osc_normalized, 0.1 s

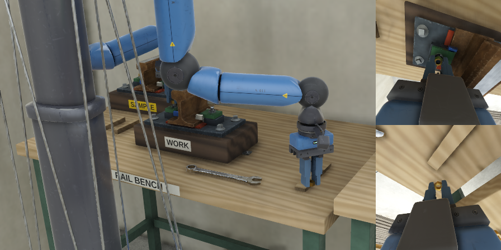R 132 -509 48, -2 1 -100, 63 -78 -2, 18. L 418 -11 147, -1 1 -100, -13 -99 -1, 18. Base. Camera -1061 -743 631, 86 40 -33, 40 -91 -8

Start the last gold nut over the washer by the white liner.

[0.132, 0.083, 0.048, 0.022, 0.013, 0.212, 0.74, 0.000, 0.000, 0.000, 0.000, 0.000, 0.000, 0.74, 0.000, 0.000, 0.000]
